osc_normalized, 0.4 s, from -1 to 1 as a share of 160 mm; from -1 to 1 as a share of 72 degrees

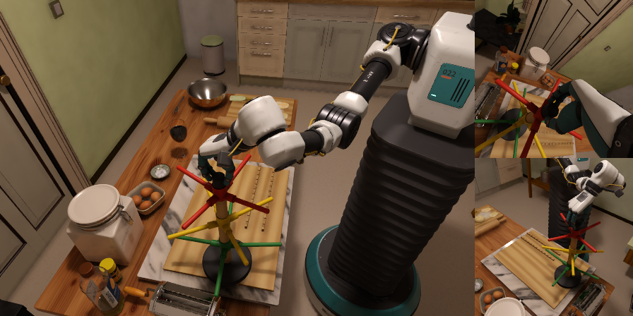R 618 -345 1178, -1 1 -100, 13 -99 -1, 27, tips 15 25 125, 24 67 126, 6 67 125, -10 43 56, -22 41 51. Base. Camera 973 15 1712, -56 -47 -69, -62 78 -3

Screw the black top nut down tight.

[0.006, -0.001, -0.002, 0.002, -0.006, 0.626, 0.30, 0.000, -0.011, 0.000, 0.000, 0.018, -0.001, 0.000, 0.016, -0.001, 0.001, -0.008, 0.014, 0.004, -0.013, 0.019, 0.000, 0.000, 0.000]
